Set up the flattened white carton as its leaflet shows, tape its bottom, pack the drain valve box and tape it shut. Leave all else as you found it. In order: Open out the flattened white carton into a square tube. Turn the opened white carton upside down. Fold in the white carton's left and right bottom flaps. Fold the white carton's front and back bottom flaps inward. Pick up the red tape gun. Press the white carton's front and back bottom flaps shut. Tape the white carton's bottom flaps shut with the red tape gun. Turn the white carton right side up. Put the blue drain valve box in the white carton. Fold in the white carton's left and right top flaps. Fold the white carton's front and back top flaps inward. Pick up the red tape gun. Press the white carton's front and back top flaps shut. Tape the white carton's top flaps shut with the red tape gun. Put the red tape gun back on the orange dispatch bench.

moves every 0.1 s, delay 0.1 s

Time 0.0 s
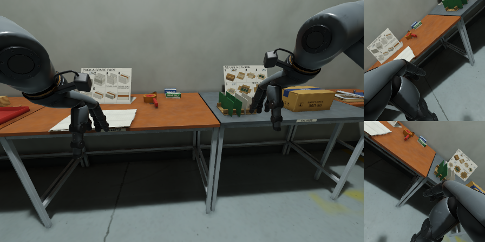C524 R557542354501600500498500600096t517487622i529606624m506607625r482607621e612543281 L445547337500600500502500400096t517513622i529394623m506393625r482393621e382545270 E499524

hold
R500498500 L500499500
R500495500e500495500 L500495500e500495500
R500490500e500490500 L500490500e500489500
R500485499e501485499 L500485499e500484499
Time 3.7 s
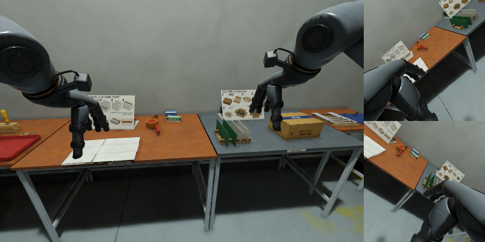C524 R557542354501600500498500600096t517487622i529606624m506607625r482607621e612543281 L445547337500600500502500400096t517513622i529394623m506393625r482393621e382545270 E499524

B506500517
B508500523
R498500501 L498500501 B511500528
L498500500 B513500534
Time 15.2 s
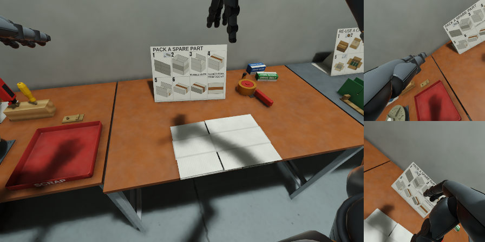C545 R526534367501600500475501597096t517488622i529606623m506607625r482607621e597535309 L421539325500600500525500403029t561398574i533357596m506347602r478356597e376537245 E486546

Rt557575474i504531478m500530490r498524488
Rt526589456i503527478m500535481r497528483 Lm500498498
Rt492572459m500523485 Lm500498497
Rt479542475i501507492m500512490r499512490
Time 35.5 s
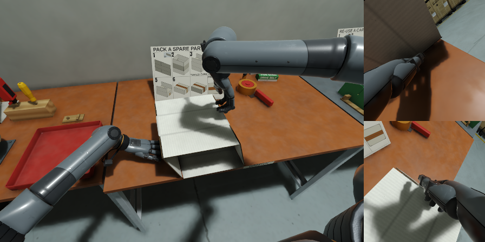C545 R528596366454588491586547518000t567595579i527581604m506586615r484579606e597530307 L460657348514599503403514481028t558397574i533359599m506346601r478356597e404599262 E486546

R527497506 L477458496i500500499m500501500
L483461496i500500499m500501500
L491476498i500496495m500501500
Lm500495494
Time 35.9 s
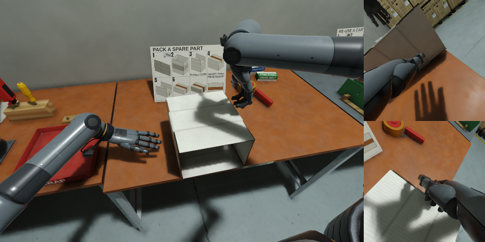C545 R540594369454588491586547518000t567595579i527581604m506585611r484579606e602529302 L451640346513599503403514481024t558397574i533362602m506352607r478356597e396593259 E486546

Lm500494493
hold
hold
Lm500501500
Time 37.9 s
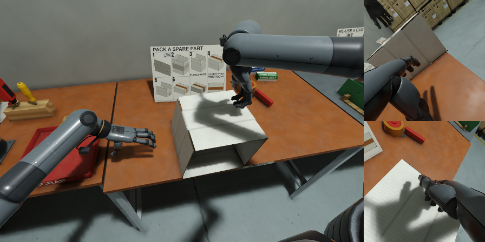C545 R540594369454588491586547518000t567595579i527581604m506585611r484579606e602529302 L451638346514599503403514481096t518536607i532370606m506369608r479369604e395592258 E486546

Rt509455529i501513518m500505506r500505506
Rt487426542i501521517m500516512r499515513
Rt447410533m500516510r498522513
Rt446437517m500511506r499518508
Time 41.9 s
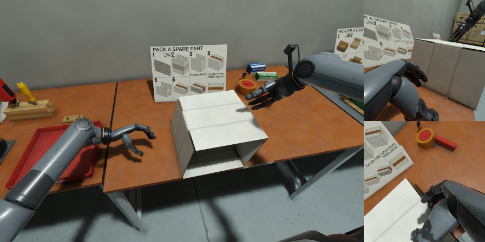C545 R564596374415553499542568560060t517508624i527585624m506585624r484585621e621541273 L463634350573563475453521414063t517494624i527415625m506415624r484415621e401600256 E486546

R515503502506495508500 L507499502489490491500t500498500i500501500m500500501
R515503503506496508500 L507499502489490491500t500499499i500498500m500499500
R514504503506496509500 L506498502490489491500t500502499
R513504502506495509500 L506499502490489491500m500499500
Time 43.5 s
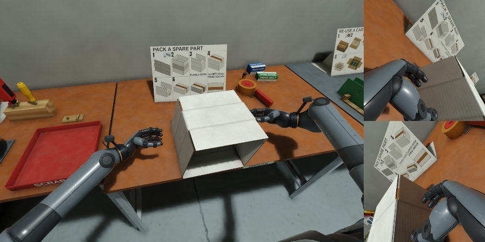C545 R575623376402505482487547587060t517508624i527585624m506585624r484585621e610589275 L476630355599507513514467407060t517491623i527416625m506415625r484415621e400606243 E486546

R497519499504496505500 L506498500493493493500e510510491
hold
R500501500500500500500 L500499500
hold
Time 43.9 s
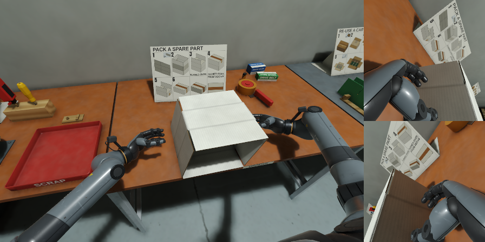C545 R574629376402500478480542589060t517508624i527585624m506585624r484585621e603594282 L478629355598500521519458411060t517491623i527416625m506415625r484415621e403609240 E486546

hold
R490499499 L521500505
R481499497 L540499509
R481500496e504502490 L536499508
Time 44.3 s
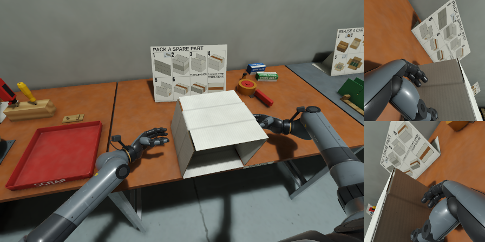C545 R571629376402500478480542589060t517508624i527585624m506585624r484585621e603595281 L485629357598500521519458411060t517491623i527416625m506415625r484415621e407611241 E486546

R486500497 L521500505
R489499498 L511500502
R490500498t500501500 L508500501
hold
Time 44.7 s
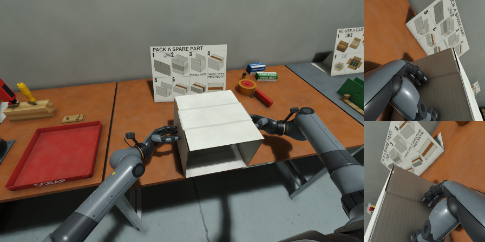C545 R566629375402500479481542589061t517507624i527585624m506585624r484585621e604596278 L492629359598501521520458411059t517492623i527416625m506416624r484415621e417616243 E486546

R495499499i500500501 L506498500
R494492499498500500500t500502500m500500501 L505491500498500499500
R492483499496500499500t500503500 L503483500496500498500m500498501
R491481498493499498500i500499500 L502481499493501498500t500499501
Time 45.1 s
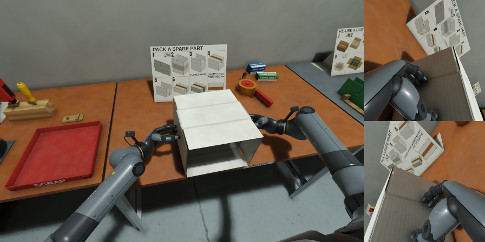C545 R565627374402500479481544588061t517508624i527585625m506585624r484585621e605595276 L492627359598501522520456413060t516492623i527416625m506416624r484415621e418616242 E486546

R490484498491499498500 L500483499491501498500
R489484499489500498500 L499483501489501497500m500497502
R488483500486500498500 L498483501486501496500t501499500
R487482499485500497500i500499500 L497482501485501496500
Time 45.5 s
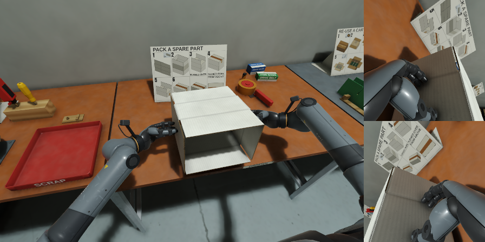C545 R563620374402500479483557580061t517508624i527585625m506585625r484585621e609590275 L490620359598501521518442420059t516491624i527416625m506415624r484415621e417616243 E486546

R487482499485500497500t500503500 L497482500485501496500
R487483498484500497500 L497483500484502496500t501501500
R487485499484500497500 L497484500484502496500
R487487499484499498500 L497486501484502496500
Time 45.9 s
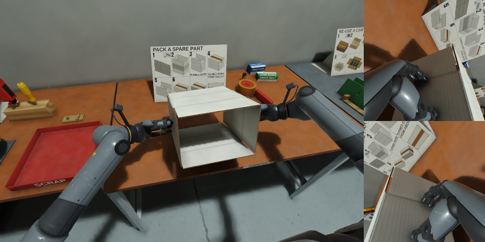C545 R559613374402501480488575564060t517508624i527584625m506586624r484585621e613582277 L486613360598501521515424436059t517490624i527416625m506414625r484415621e414613248 E486546

R487488499484499498500 L498487501484502496500t501502500
R486489499484500497500m500498501 L497490500484501495500m500500501e493489515
R486491498484500497500i500501500 L497491500485501495500e494490514
R486492498484500498500 L498492500485502496500t501502500
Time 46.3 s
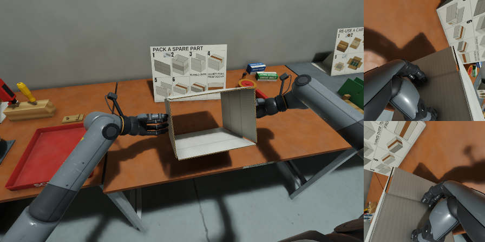C545 R556609374402501481492589544059t517509624i527584625m506586624r484585621e614576281 L482609360598501521510410457059t517491624i527416625m506414625r484415621e411608254 E486546

R486494498484499498500e496490513 L498494500484502496500
R486497498484499498500 L498497500484502495500t500502500
R486498498484500498500t500501500 L498498500485502495500
R486500497484500498500 L498499500485501495500m500500501
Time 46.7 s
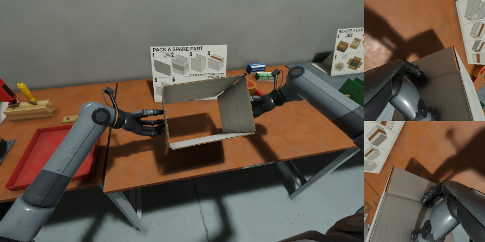C545 R552608374402501481497598522059t517509624i527585625m506585625r484585621e613572286 L478608360598501520505402479060t517492624i527416625m506414625r484415621e409604259 E486546

R486502497484500499500 L498501499484501495500
R486504497483500499500 L498503500484501496500
R486505498483500498500 L499505500484501496500
R485507498484499499500 L499507500485501495500t499499500m500500501
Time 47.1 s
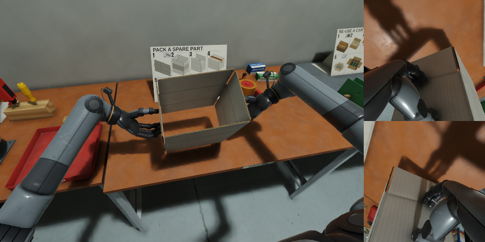C545 R549609374402501482502600497059t517509623i527585625m506585625r484585621e610571292 L475609360598502519501400504061t517493624i527416625m506415625r484415621e409601263 E486546

R485509497484499499500t501500500 L498508500485501495500
R486509497484500499500 L499508500485501496500
R487510497485500499500t500499500 L501509499486501496500m500500501
R490510497487500500500 L504509499488500496500t499498500
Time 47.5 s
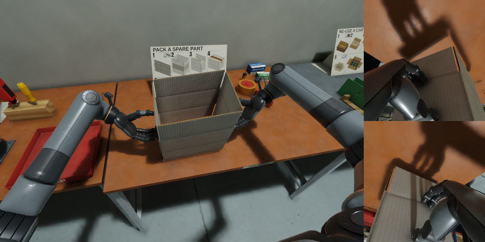C545 R546614373402501483506596474059t517509623i527585625m506585625r484585621e605573298 L472614360598502518497404527061t517493624i527416625m506415624r484415621e410598268 E486546

R492508498489500500500i500499500 L506508500490500496500
R493506498491499500500 L507506500492500497500
R493504499494499501500 L507504500495500498500t500498500
R492505499m500499500 L507505500
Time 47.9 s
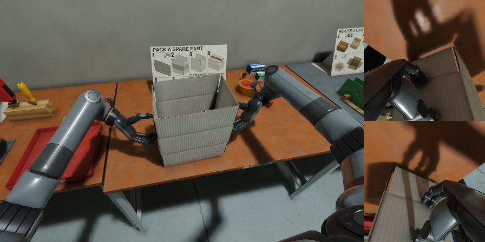C545 R545618373402502482509591460059t517509623i527585625m506585625r484585621e600574302 L471618360598501518494409541060t516492624i527416625m506415624r484415621e412597270 E486546

R492506499499500502500 L507506500
R493507498 L507506500m500499501
R493505498 L507505500t500497500
R493502499 L507503500
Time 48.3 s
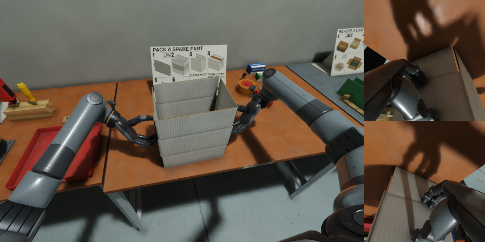C545 R545621373402501482509591459059t517508623i527584625m506584624r484585621e598576303 L471621360598501517493409542060t517493624i527416625m506417624r484415621e413597271 E486546

Ri500501500
Rm500500501 Lm500495502
Rm500501501 Li500498500m500494502
R495499500500499501500t500503500i500497500m500497500r500497500 L504500500t501496500i500503500m500501501r500503500
R507498502503497501500t500506500i499495500m500495500r500495500 L492498498503502500500t501494500i500505500m500504501r500505500
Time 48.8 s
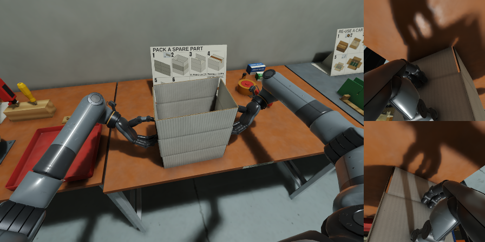C545 R545621373402501482508591459059t517508623i527584625m506584624r484585621e598576303 L471621360598501517494409542058t516491624i527416625m506418624r484415621e413598271 E486546

R519496504506495500500 L480496497506504502500
R517493504510493499500t500505500i500495500m500495500r500495500 L481494498509507504500t500495500i500505500m500505500r500505500
R507491502513491499500t500504500i500495500m500495500r500495500 L492492499512510505500t500496500i500505500m500506500r500505500
R502491501515490499500t500504500i500495500m500495500r500495500 L499491500514511506500t500496500i500505500m500506500r500505500
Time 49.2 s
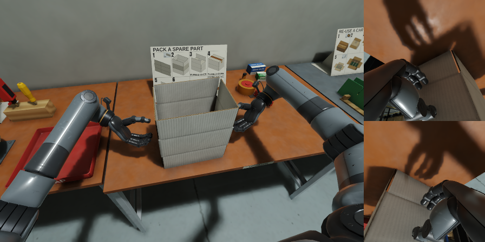C545 R551619374404504474512595471047t517514623i526578625m506578624r485579621e597575304 L465619358600504509501405532046t517485624i526422625m506423625r485421621e410596270 E486546

R501492501515489499500t500504500i500495500m500495500r500495500 L500491501514510507500t500496500i500505500m500506500r500505500
R500492501514489498500t500504500i500495500m500495500r500495500 L499492501513510507500t500496500i500505500m500506500r500505500
R500491501514490498500t500504500i500495500m500495500r500495500 L499491501513511506500t500496500i500505500m500506500r500505500
R500491501515490499500t500504500i500495500m500495500r500495500 L500491500513511506500t500496500i500505500m500506500r500505500
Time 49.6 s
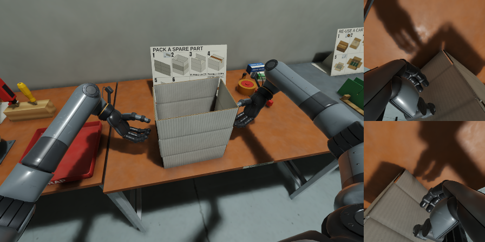C545 R551616374409513460517598495036t517519623i526572625m506571624r485573621e598573304 L465616358599513494514402511034t517480624i526429625m506431625r485427621e409593273 E486546

R500491500515490499500t500504500i500495500m500495500r500495500 L500491500513510506500t500496500i500505500m500506500r500505500
R500491500514490498500t500504500i500495500m500495500r500495500 L500491500513510506500t500496500i500505500m500506500r500505500
R500491500514489498500t500504500i500495500m500495500r500495500 L500492501513510506500t500496500i500505500m500506500r500505500
R500491501515489499500t500504500i500495500m500495500r500495500 L500491501514510506500t500495500i500505500m500506500r500505500
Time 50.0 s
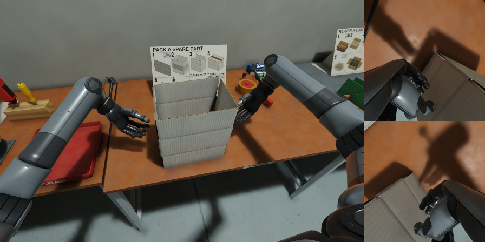C545 R552613374417525450518596519026t517523624i525566625m506565624r486567621e601571303 L464613358595525482523403488023t517476624i525435625m506438625r486433621e408590274 E486546

R500491501515490499500t500504500i500495500m500495500r500495500e508492495 L500491500514511506500t500495500i500505500m500506500r500505500
R500490500514490499500t500505500i500495500m500495500r500495500 L500491500513511506500t500495500i500505500m500506500r500505500
R500490499514490499500t500505500i500495500m500495500r500495500 L500491500513510506500t500495500i500505500m500506499r500505500
R500491500515490498500t500505500i500495500m500495500r500495500 L500491500513510506500t500495500i499505500r500505500
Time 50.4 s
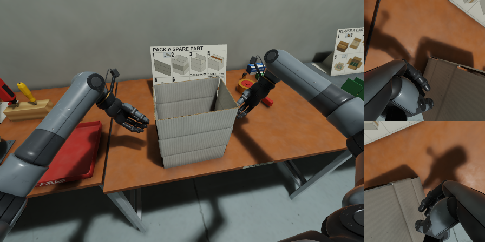C545 R552609374426538444514589543015t517528624i525560625m506559625r486561621e604568301 L464609358588538473528411465011t517470624i525441625m506446625r486440621e406588275 E486546

R500491500515490498500t500505500i500495500m500495500r500495500 L500491499513510506500t500495500i499506500r500505500
R500491500514489499500t500505500i499495500m500495500r500495500 L500491499514510507500t500495500i499506500r500505500
R500491499514489499500t500505500i500495500m500496500r500495500 L500491499514510507500t500495500r500505500
R500491499515490498500t500505500r500496500 L501491500513511506500t500495500
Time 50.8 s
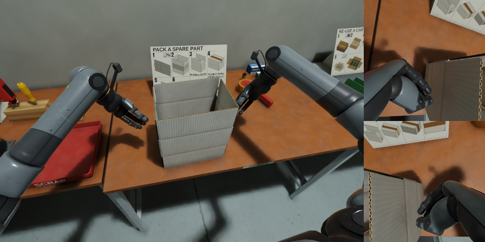C545 R552605374437552443507577564003t517534624i524554625m506553625r487555621e607566298 L464606358579553470529423443000t517464624i524447625m506449624r487446621e404586274 E486546

R500491499515490499500t500505500 L501491499513511506500t500495500
R500491500514490499500t500505500 L500491499513510506500t500493498i500504498m500501499
R500492499514490498500t500502500 L500491499513510506500t502479491i499513494m500506497
R500491499515489498500t501515494i499491496m500495498 L501491499513510506500t505466482i498520490m500510495
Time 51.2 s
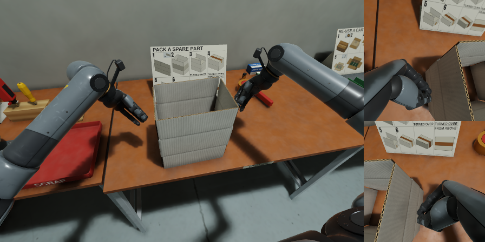C545 R553602374447566447497561579000t517539624i524552625m506551625r487552621e610564294 L464602358568566469525439425000t517460623i524449625m506449624r487448621e402584274 E486546

R500491499515489499500t504529486i499483492m500491496 L501491499513510506500t506464479i498522488m500511495
R500491499514490499500t506537478i498477487m500489493 L500491498513511506500m500510495
R500491498514490499500i498478488m500490494 L500491498513511506500
R500491498515490499500t507533480 L500492498513510506500m500510494
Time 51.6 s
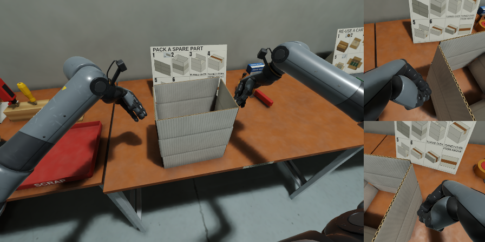C545 R553599374456578456484542589000t516545622i524550624m506549624r487552621e613562290 L463599357556578473516458411000t515455622i524449624m506450624r487448621e400583273 E486546

R501491498515490499500t507532481 L501492498514510506500
R501492498514490498500 L501492498513510506500
R500492499514489498500e506493490 L500492498513511506500
R500492499514489499500 L500492499513511506500
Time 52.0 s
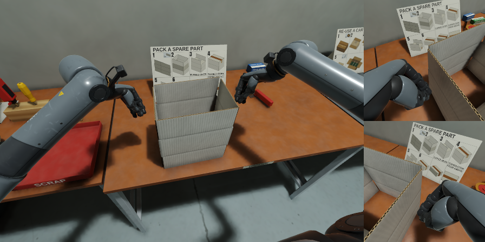C545 R554596373464588468470522593000t515545621i524551624m506549624r487552621e616560285 L463595357545588482504478403000t515455622i524449624m506450624r487448621e397583271 E486546

R500492498513490499500 L500492498512510505500
R500495499508494499500 L500495498508506503500
R500498500503498500500
hold
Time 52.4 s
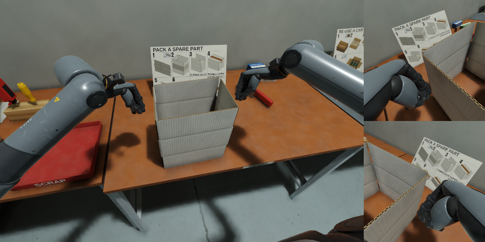C545 R554593373469593478459508591000t515545621i524551624m506549624r487552621e618558282 L463593357537592490493492401000t515455622i524449624m506450624r487448621e395582268 E486546

R500501500
hold
R497499499 L504499500500499500500
R480495499500497500500 L523495499500497500500
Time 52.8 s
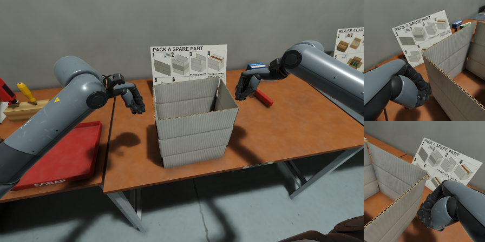C545 R554593373469592478459507591000t515545621i524551624m506549624r487552621e619558281 L463593357537592490494492401000t515455622i524449624m506450624r487448621e395582268 E486546

R462493499500495500500 L542492498500495500500
R458499497500496500500 L545498502500496500500
R461507494 L540507507i498522488
R461514490 L539514507e521502516
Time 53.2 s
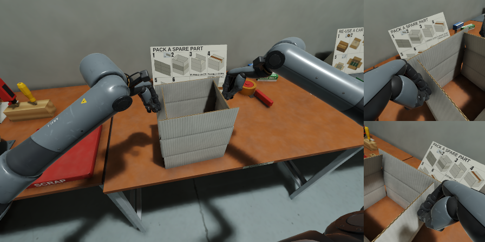C545 R539592372470593476454508589000t515545621i524550624m506549624r487552621e615561287 L479592358537593492499492400000t515455622i524450624m506450624r487448621e402582275 E486546

R461521488 L539520505500500499500
R464527487 L538527503
R470531488500500499500 L533530502500500500500
R483535491501500496500 L520533500500500504500
